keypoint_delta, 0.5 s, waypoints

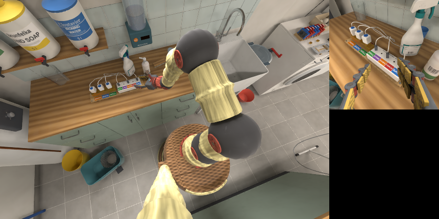R -187 788 520, -73 57 38, 46 -1 89, 65. Camera 975, 0 93 36, 100 0 0

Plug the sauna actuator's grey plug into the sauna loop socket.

R508472498508517485509517496
